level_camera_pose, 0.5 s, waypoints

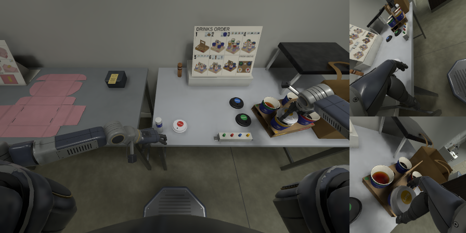R 570 552 385, 0 100 0, 86 1 51, 89, tips 15 -7 124, 23 97 125, 6 97 125, -10 42 57, -22 41 53. L -104 637 249, 0 100 -1, -92 0 -40, 96, tips 15 12 123, 23 -105 124, 6 -106 126, -10 -40 66, -22 -39 59. Base. Head 0 56. Camera 720, 0 83 56, 100 0 0
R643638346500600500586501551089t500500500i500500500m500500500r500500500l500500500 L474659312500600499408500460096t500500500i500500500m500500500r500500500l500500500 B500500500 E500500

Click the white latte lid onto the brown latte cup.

R649644348499600500585500553075t500510502i500494501m500497500l501500500 Lt500500501i500500501
